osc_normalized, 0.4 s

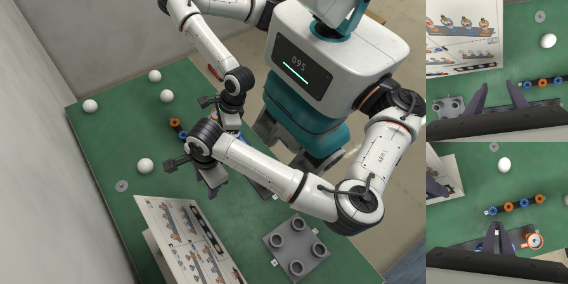R 368 -53 124, 18 -8 -98, -39 -92 0, 11. L 490 80 147, 0 0 -100, 0 -100 0, 54. Base. Camera 639 329 848, -30 -44 -85, -84 54 1

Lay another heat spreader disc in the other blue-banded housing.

[-0.377, 0.377, -0.001, 0.000, 0.000, 0.000, 0.99, 0.000, 0.000, 0.000, 0.000, 0.000, 0.000, 0.15, 0.000, 0.000, 0.000]
